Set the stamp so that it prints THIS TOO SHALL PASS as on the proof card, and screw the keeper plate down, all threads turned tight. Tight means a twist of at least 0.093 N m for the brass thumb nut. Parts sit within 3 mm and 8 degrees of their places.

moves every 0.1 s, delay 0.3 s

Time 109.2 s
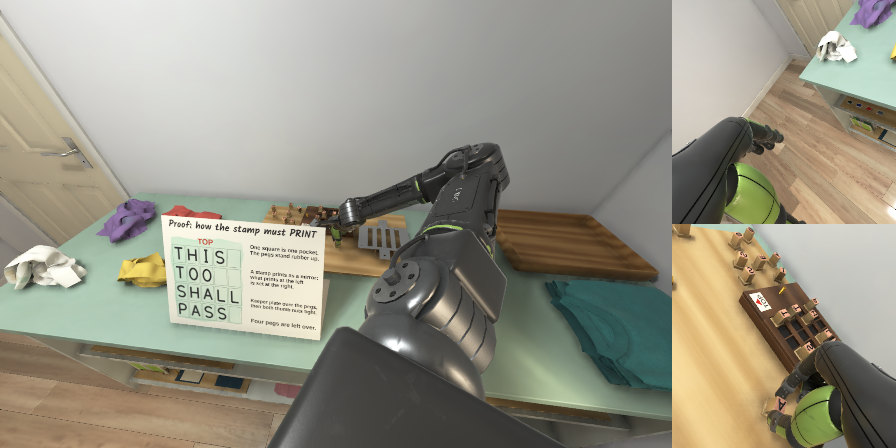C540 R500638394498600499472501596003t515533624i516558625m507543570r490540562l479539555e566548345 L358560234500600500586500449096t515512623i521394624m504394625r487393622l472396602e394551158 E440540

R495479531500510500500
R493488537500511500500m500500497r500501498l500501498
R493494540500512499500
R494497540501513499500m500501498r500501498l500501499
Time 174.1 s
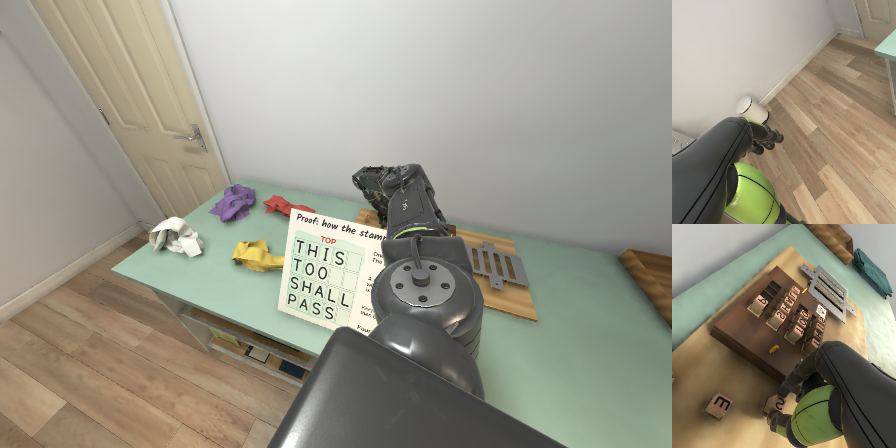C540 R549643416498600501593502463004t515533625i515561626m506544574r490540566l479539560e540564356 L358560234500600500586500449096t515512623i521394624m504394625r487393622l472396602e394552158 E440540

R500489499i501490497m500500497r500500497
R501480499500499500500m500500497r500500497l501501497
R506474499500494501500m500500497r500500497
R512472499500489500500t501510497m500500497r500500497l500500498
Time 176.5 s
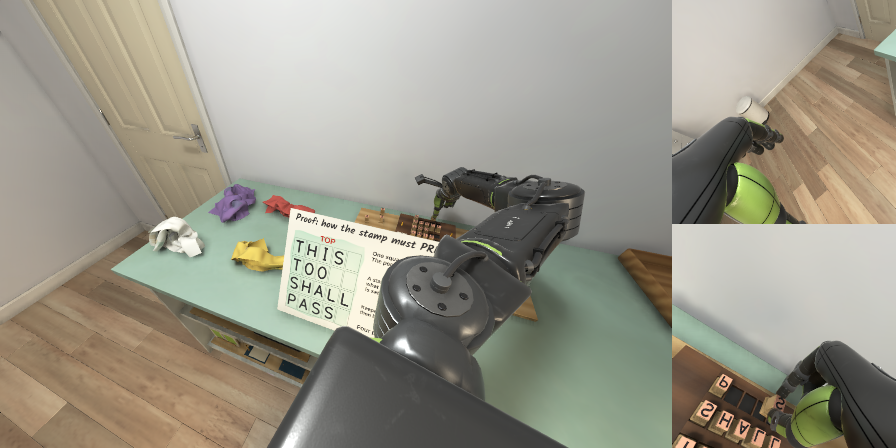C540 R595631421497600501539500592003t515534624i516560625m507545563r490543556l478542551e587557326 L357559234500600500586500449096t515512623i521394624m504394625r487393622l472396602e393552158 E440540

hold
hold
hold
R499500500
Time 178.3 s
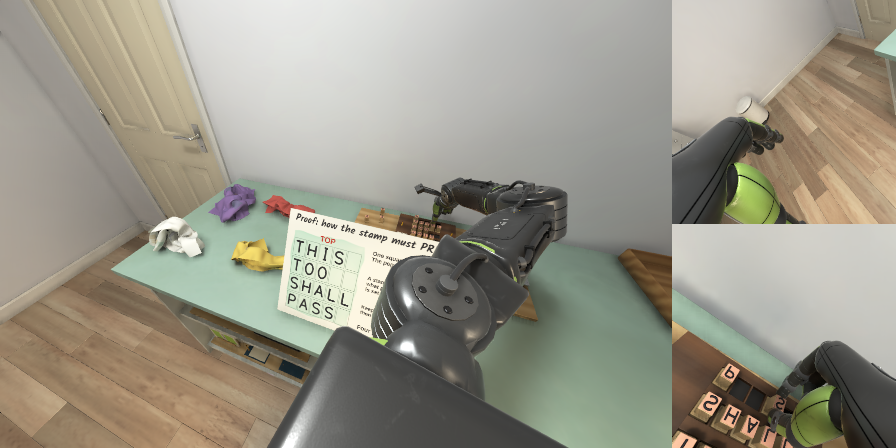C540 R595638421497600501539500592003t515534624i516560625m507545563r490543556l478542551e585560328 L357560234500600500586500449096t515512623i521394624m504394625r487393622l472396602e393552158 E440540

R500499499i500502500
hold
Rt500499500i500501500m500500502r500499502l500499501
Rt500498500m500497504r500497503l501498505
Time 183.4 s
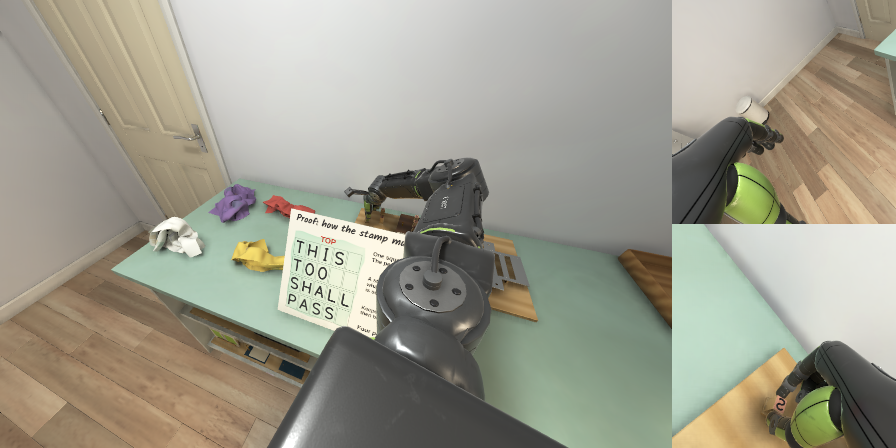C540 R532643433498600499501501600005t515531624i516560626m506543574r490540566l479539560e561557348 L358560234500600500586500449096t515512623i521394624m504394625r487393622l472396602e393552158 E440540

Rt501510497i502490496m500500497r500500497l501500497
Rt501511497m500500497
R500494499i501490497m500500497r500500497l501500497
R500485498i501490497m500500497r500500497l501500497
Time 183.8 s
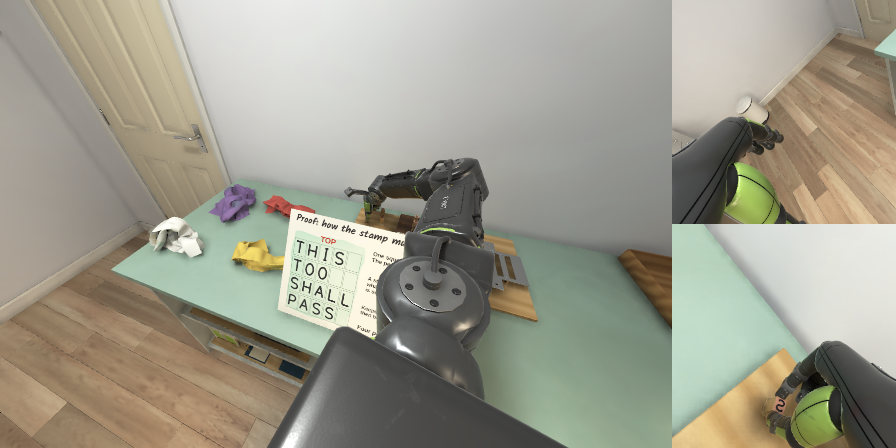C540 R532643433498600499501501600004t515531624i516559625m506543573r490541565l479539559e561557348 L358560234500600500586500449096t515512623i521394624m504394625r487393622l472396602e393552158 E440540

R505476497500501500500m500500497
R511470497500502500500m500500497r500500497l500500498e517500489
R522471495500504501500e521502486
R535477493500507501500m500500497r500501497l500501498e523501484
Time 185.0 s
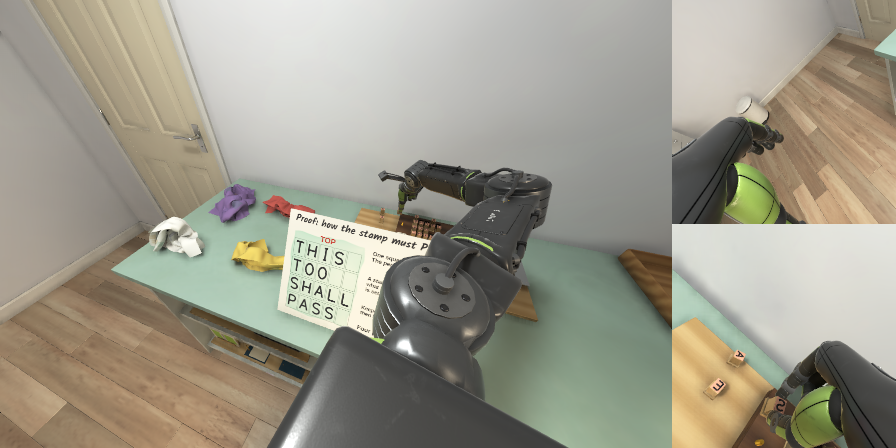C540 R568628427497600500525501597004t515532624i516558625m507544563r490542556l479540551e582557332 L357560234500600500586500449096t515512623i521394624m504394625r487393622l472396602e393552158 E440540

R537504492500508500500
R526511494500505500500
R514514497
R505513499
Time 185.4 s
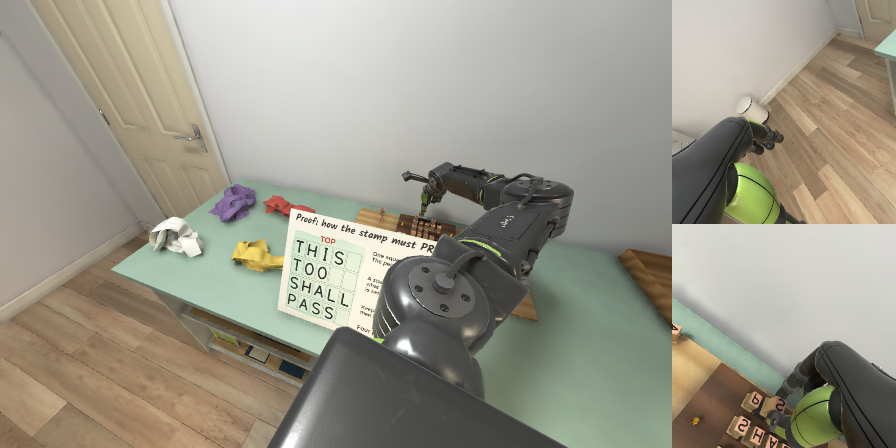C540 R585628424498600500536501593004t516532624i516558625m507545562r490543556l478541551e585557328 L357560234500600500586500449096t515512623i521394624m504394625r487393622l472396602e393552158 E440540

R500508499
R499502499
hold
hold
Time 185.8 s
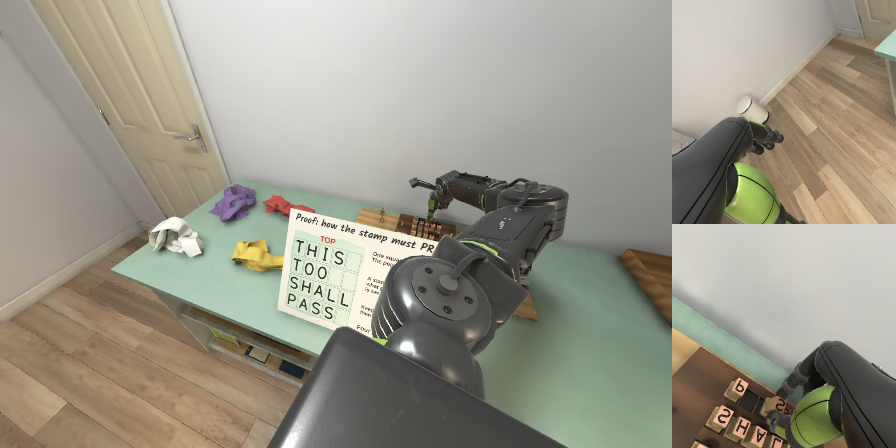C540 R591634423498600500539501592004t516532624i516558625m507545562r490543556l478541551e585559328 L357559234500600500586500449096t515512623i521394624m504394625r487393622l472396602e393552158 E440540

R500498499500501500500
hold
hold
R499500499
R499501500
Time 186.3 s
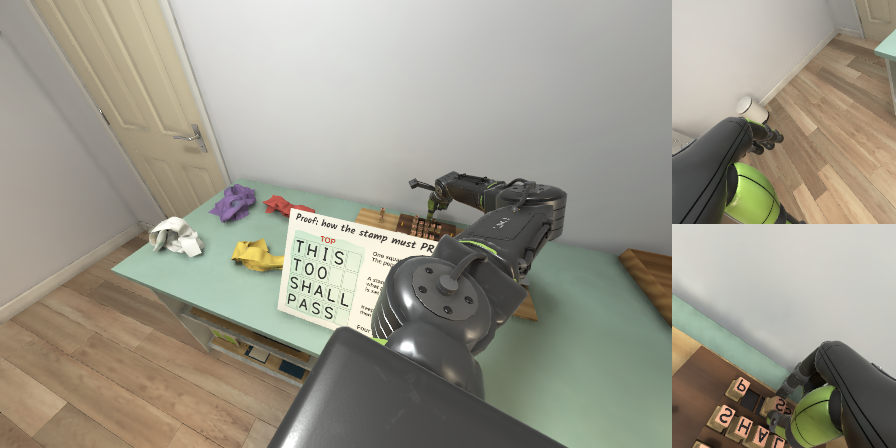C540 R591635423498600500539501592004t516532624i516558625m507545562r490543556l478541551e584559329 L357560234500600500586500449096t515512623i521394624m504394625r487393622l472396602e393552158 E440540

R499502501
R500503500
R500503499
R500503499
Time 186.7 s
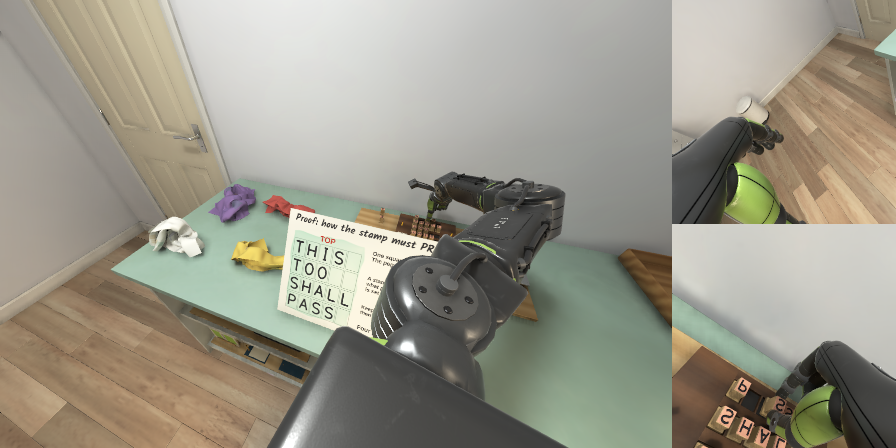C540 R590636423498600500540501592004t516532624i516558625m507545562r490543556l478541551e584560329 L357560234500600500586500449096t515512623i521394624m504394625r487393622l472396602e393552158 E440540

R500503499
R500503499
R499502499
hold
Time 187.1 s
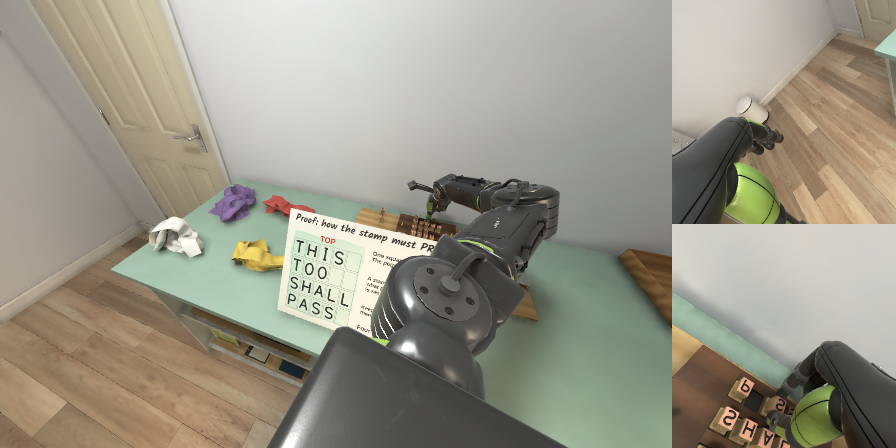C540 R590637423498600500540501592004t516532624i516558625m507545562r490543556l478541551e583560330 L357560234500600500586500449096t515512623i521394624m504394625r487393622l472396602e393552158 E440540

hold
R500499499t500505499i501495499
Rt500499500i500499500
Rt500498500i500502500
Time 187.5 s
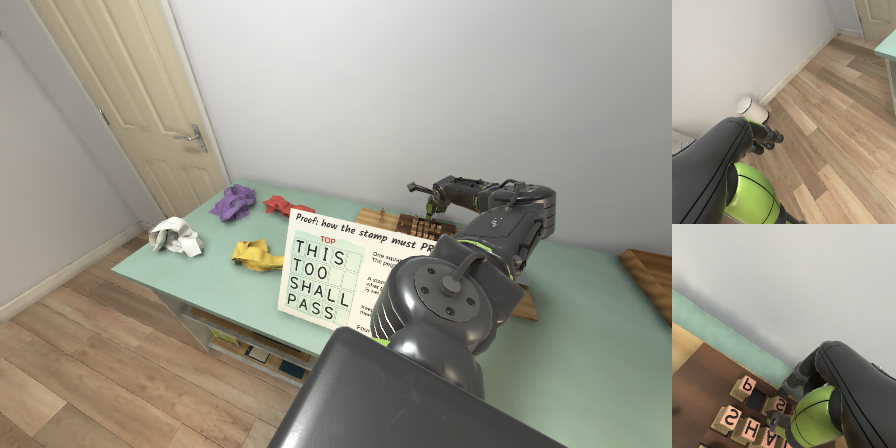C540 R590639423498600500540501592004t516532624i516558625m507545562r490543556l478541551e583561330 L357560234500600500586500449096t515512623i521394624m504394625r487393622l472396602e393552158 E440540

Rt500496500i499504500
hold
Rt500498500i499503500m500500501r500500501
R500498499t500501500i500502500m500500502r500499502l500499504
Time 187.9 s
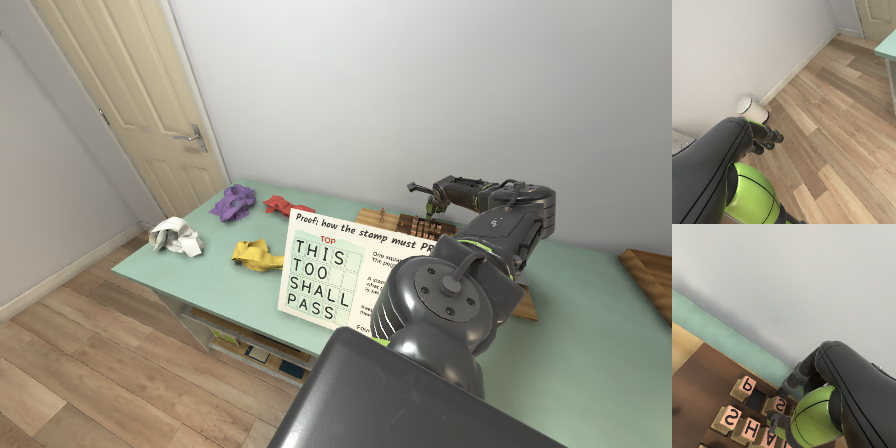C540 R590639423498600500540501592007t515531624i516560626m507545562r490543556l478541551e583561331 L357560234500600500586500449096t515512623i521394624m504394625r487393622l472396602e393552158 E440540

Rt500501500i500502500m500499507r500498506l500499503
Rm500499505r500499503l500498506
Rm499499508r500498506
R500498500r500499505l501499504
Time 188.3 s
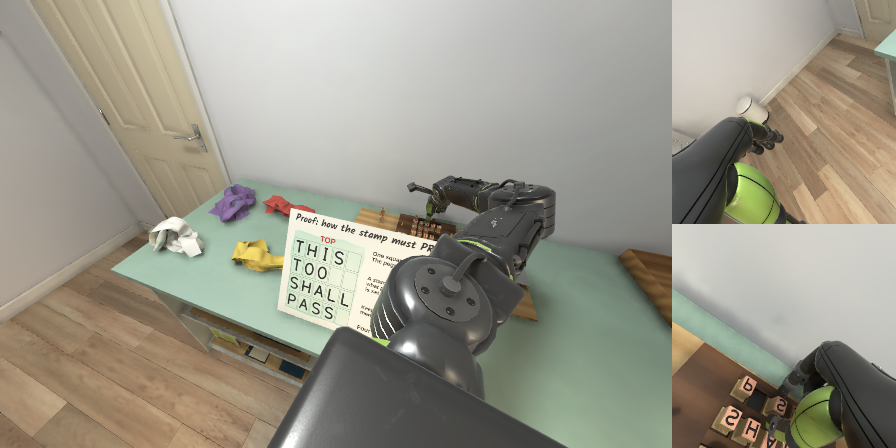C540 R590639423498600500540501592011t515528624i515564626m507545563r490543557l478541552e583561330 L357560234500600500586500449096t515512623i521394624m504394625r487393622l472396602e393552158 E440540

Rm500500505
R500494499r500500502
R500485498
R493481502500499500500
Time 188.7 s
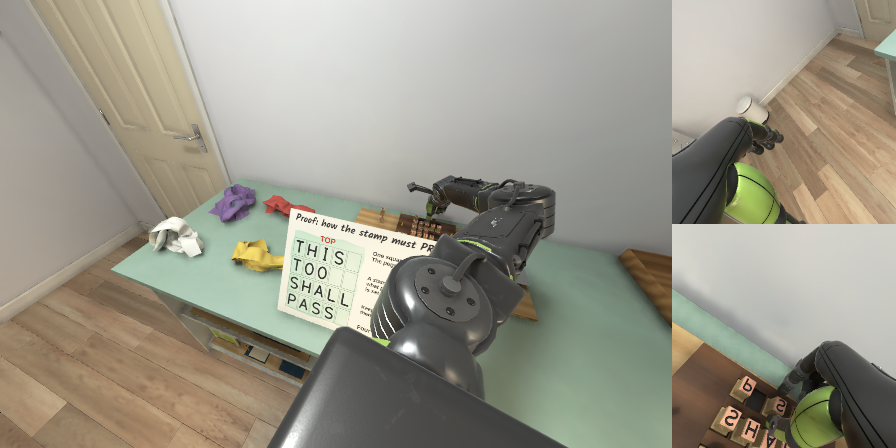C540 R590639424498600500540501592010t515529624i515565626m506543572r490540564l478539558e583561331 L357560234500600500586500449096t515512623i521394624m504394625r487393622l472396602e393552158 E440540

R480483508501496500500
R467489515501493500500
R460495521500491500500
R456498524500490500500
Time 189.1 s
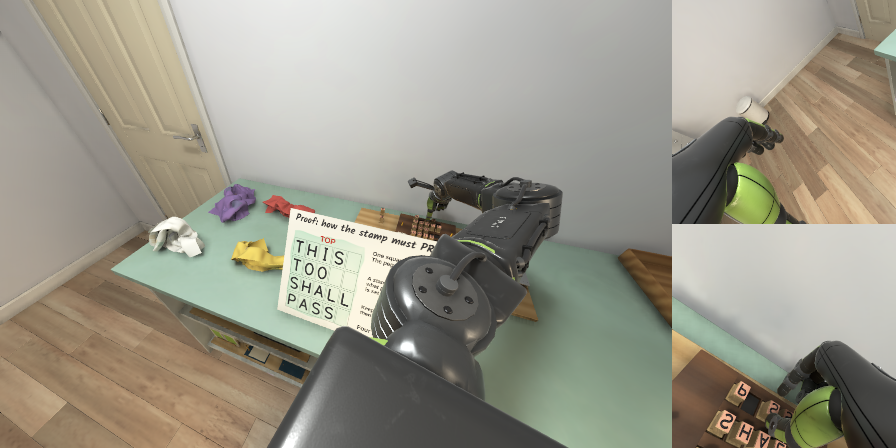C540 R589634424498600500539501592010t515529624i515565626m507543574r490540566l479539559e583559330 L357560234500600500586500449096t515512623i521394624m504394625r487393622l472396602e393552158 E440540

R455498524500490500500
R457498522500490500500
R459498521501491500500
R464500518501492500500
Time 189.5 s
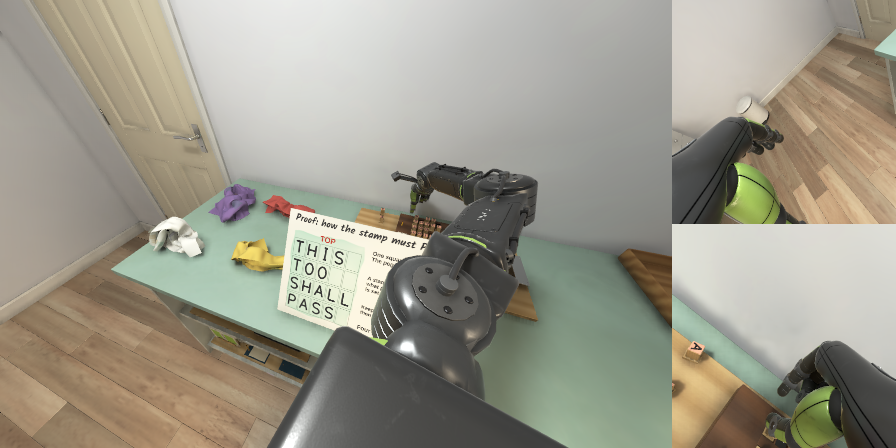C540 R573631433498600500527501596010t515529624i515565626m507543574r490540566l479539559e576559337 L357560234500600500586500449096t515512623i521394624m504394625r487393622l472396602e393552158 E440540

R472504514501493500500
R483507508501496500500
R493510503
R500508499
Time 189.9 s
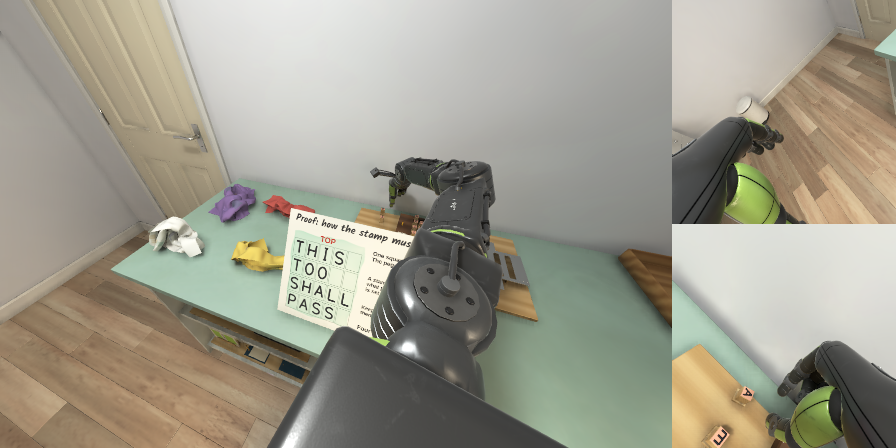C540 R555632443498600500513500599010t515529624i515565626m507543574r490540566l479539559e563558347 L357560234500600500586500449096t515512623i521394624m504394625r487393622l472396602e393552158 E440540

R501503498
hold
hold
hold
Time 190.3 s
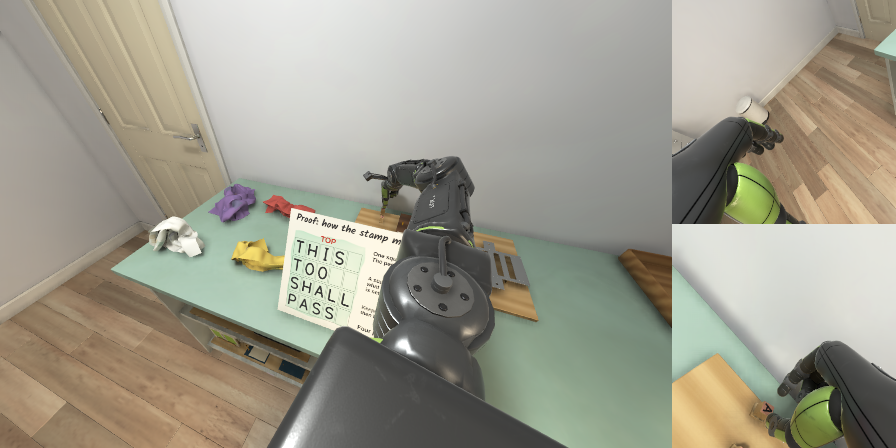C540 R551636445498600500510500600010t515529624i515565626m507543574r490540566l479539559e555558351 L358560234500600500586500449096t515512623i521394624m504394625r487393622l472396602e393552158 E440540

hold
hold
R500497497
hold
hold
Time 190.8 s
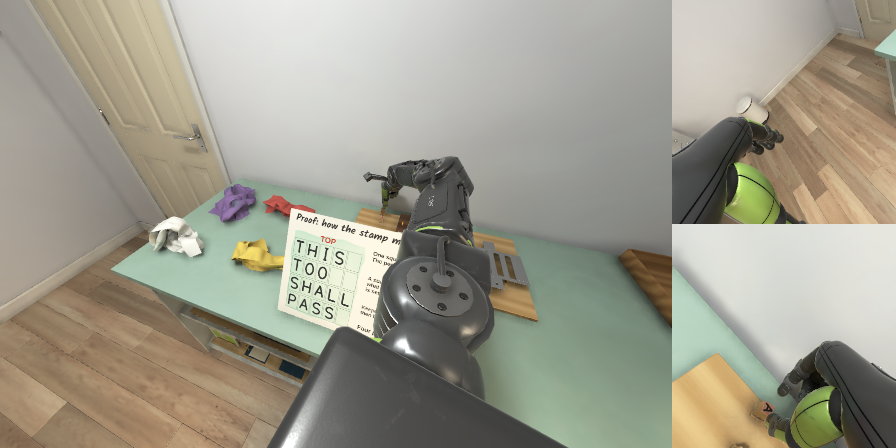C540 R551636445498600501510500600010t515529624i515565626m507543574r490540566l479539559e555558351 L358560234500600500586500449096t515512623i521394624m504394625r487393622l472396602e393552158 E440540

hold
R500502499t500498500i500501499
R500506499499500501500
R500509499i500502500
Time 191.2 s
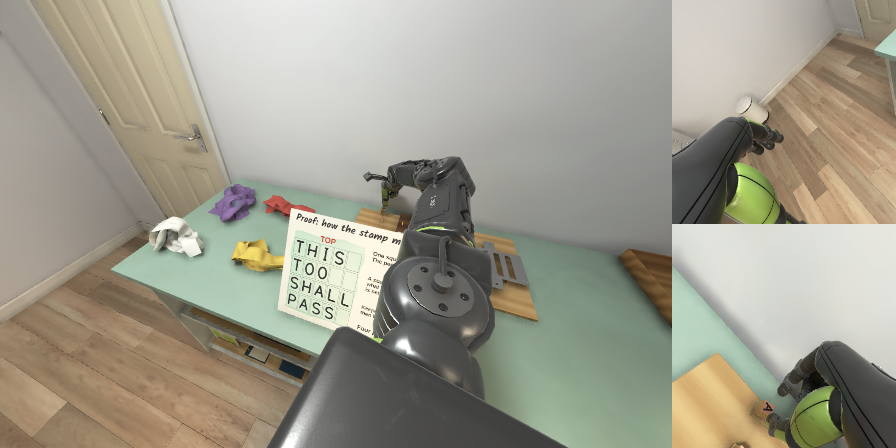C540 R551636445498600501510500600010t515529624i515565626m507543574r490540566l479539559e556558351 L358560234500600500586500449096t515512623i521394624m504394625r487393622l472396602e393552158 E440540

R499511498
R500509498
R500506498
R500503498
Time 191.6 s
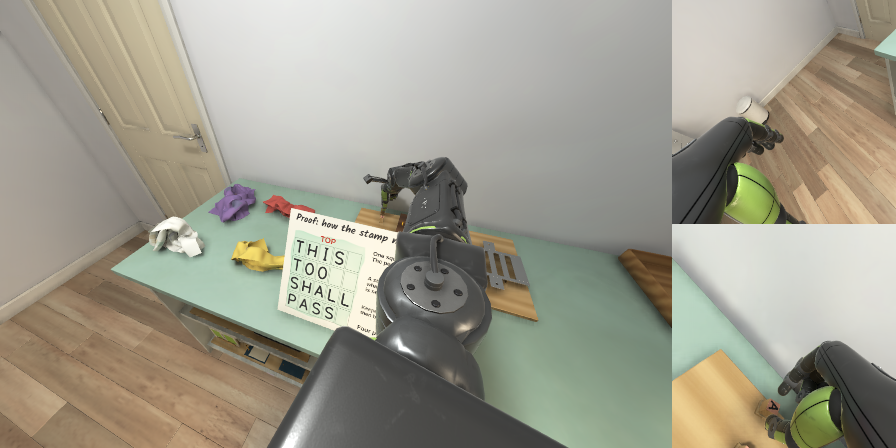C540 R550641445497600499510501599013t515527624i515567625m507543574r490540566l479539559e552560352 L358560234500600500586500449096t515512623i521394624m504394625r487393622l472396602e393552158 E440540

hold
R500498498500501500500
hold
hold
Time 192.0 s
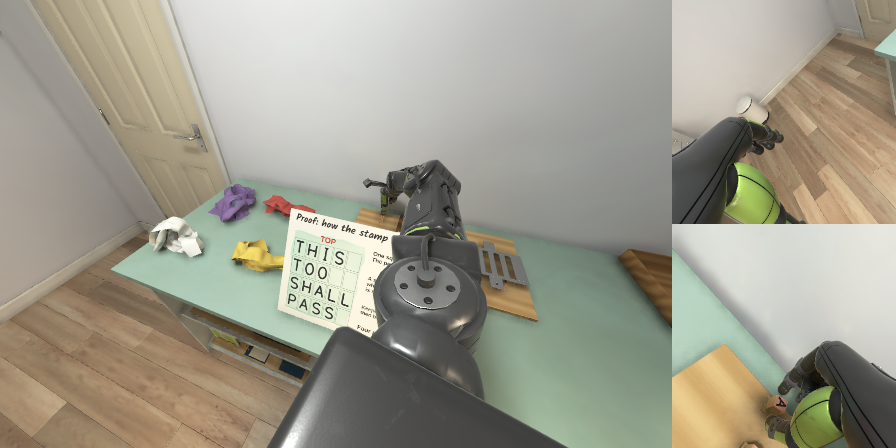C540 R551643445497600500510501599013t515527624i515567625m507543574r490540566l479539559e550561353 L358560234500600500586500449096t515512623i521394624m504394625r487393622l472396602e393552158 E440540

Rt500505500i500495500
hold
Ri500495500
Rt499504500i500494500
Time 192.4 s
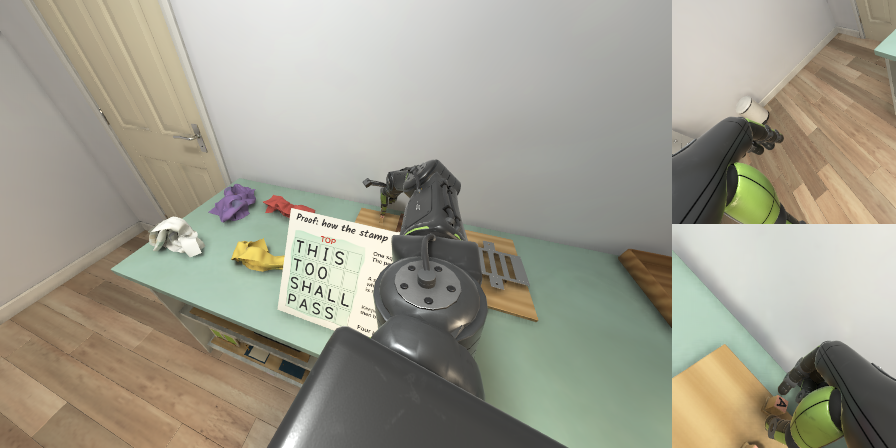C540 R550643445497600500511501599013t515527624i515567625m507543574r490540566l479539559e550561353 L358560234500600500586500449096t515512623i521394624m504394625r487393622l472396602e393552158 E440540

Rt500503500
Rt500504500i501494500
Rt500502500i500496499
Rt500506498i501493497m500500498r500500499l500500499
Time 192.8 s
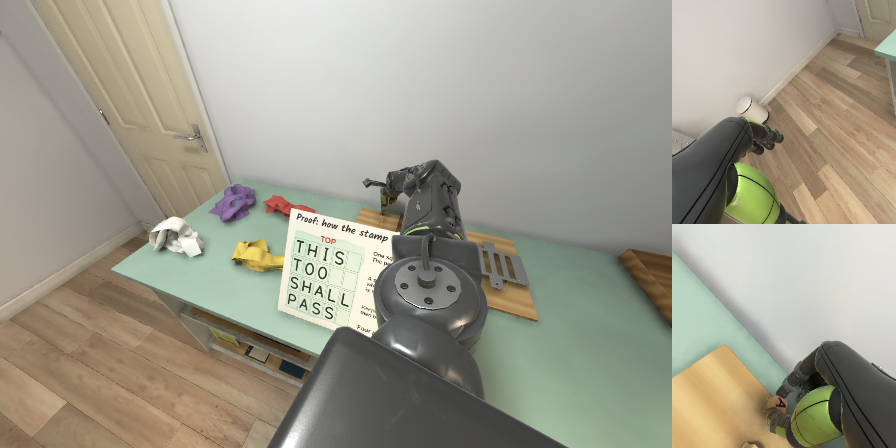C540 R550643445497600499511501599004t515533624i515560626m507543574r490540566l479539559e550561353 L358560234500600500586500449096t515512623i521394624m504394625r487393622l472396602e393552158 E440540

Rt501510496i502489495m500500497r500500497l500500497
Rt501512496m500500497l501500497
R500496499i502489497m500500497r500500497
R500489499m500500497r500500497l501501498
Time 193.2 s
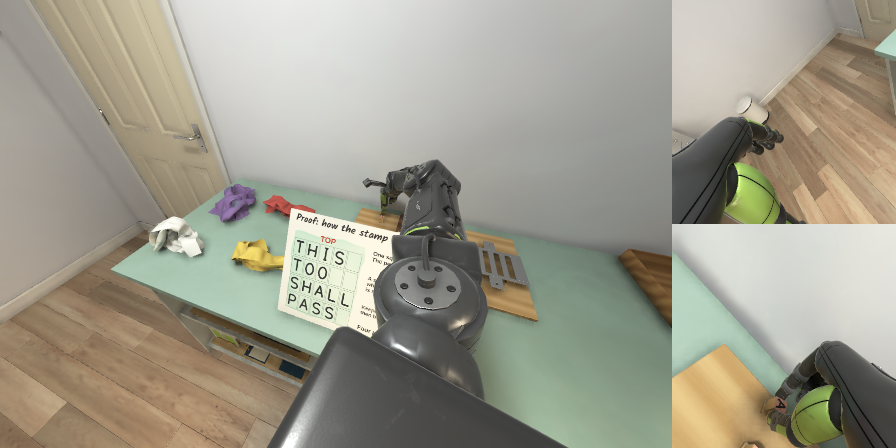C540 R551643445497600499511501599002t515533624i516558625m507544573r490540564l479539558e550561353 L358560234500600500586500449096t515512623i521394624m504394625r487393622l472396602e393552158 E440540

R500482497m500500497l501501498
R499480493500504500500t502511497m500500497r500500497l500500498
R498482489500508500500m500500497l500500498
R497484486500511500500m500500497r500501497l500500498
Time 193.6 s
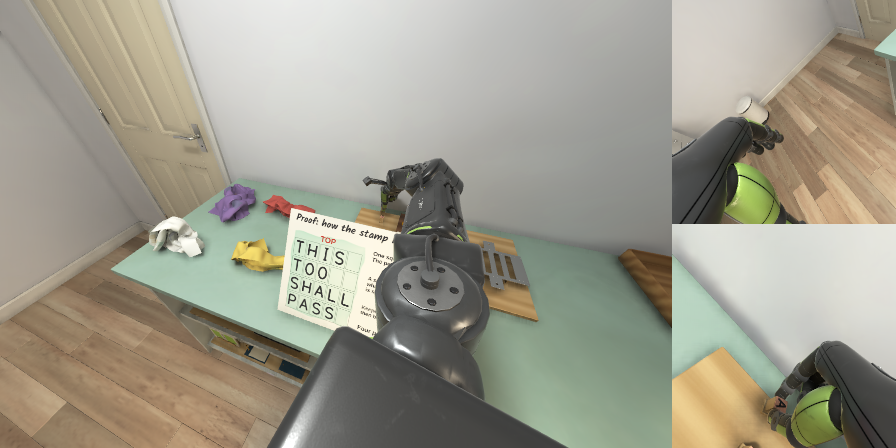C540 R550640445497600499511501599002t515534624i516558626m507544569r490540561l479540555e551560353 L358560234500600500586500449096t515512623i521394624m504394625r487393622l472396602e393552158 E440540

R496487481500517499500
R494491477500522499500m500500497l500501499e516499491
R493494475501524499500m500501498r499501499l500501499e510497495
R493498473500524500500
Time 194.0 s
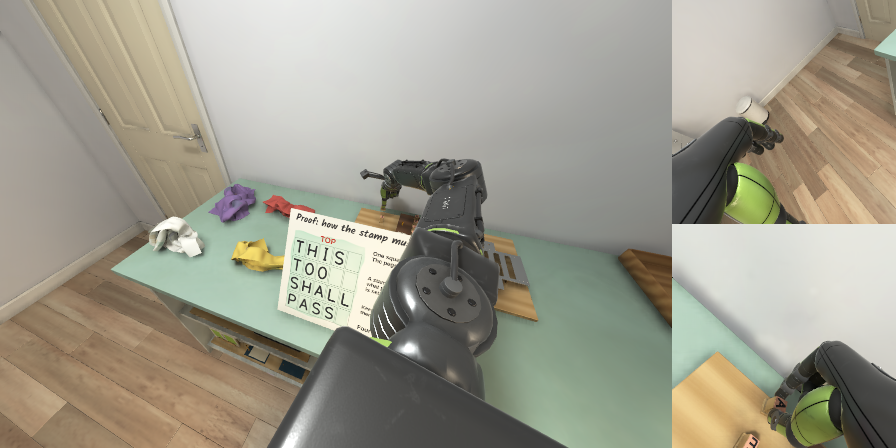C540 R549633440497600499524502597002t515534624i516558626m507544566r491541558l479540553e561558348 L358560234500600500586500449096t515512623i521394624m504394625r487393622l472396602e393552158 E440540

R493499473500524500500
R493499473500525500500m500500499r500501499l500501499
R493501472499525500500
R493504473499524500500
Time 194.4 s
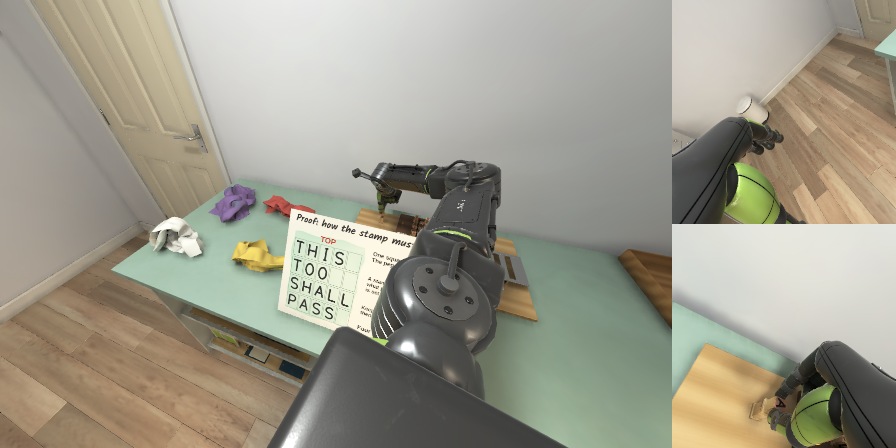C540 R546632430497600500557501582002t515534624i516558626m507545563r490542557l479541552e567557345 L357560234500600500586500449096t515512623i521394624m504394625r487393622l472396602e393552158 E440540

R493508475499522500500
R494513477499520500500
R497516483499515500500
R498518489499509500500
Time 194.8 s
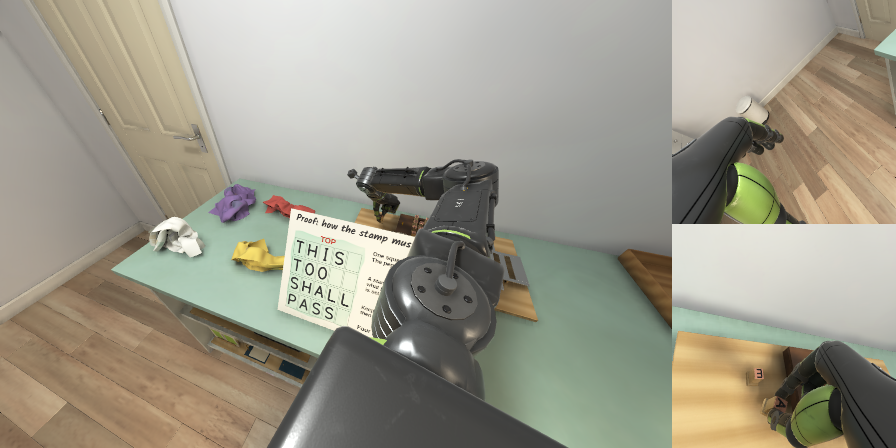C540 R543633419497600501583502556002t515534624i516558626m507545563r490542556l478542551e566557345 L358560234500600500586500449096t515512623i521394624m504394625r487393622l472396602e393552158 E440540

R500516494
R500511497
R500505499
hold
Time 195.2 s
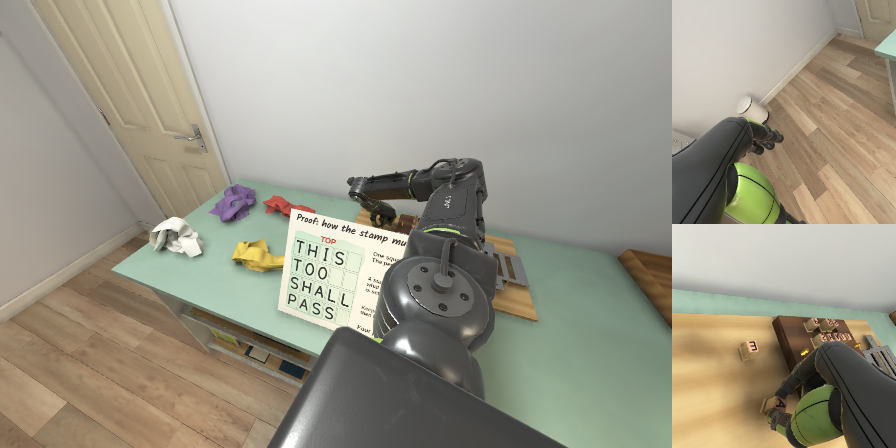C540 R541642412497600500592502538002t515534624i516558626m507545563r490542556l478542551e561557349 L358560234500600500586500449096t515512623i521394624m504394625r487393622l472396602e394552158 E440540

hold
Ri501490496
Rt501505499i500495499
Rt500499500i500501500
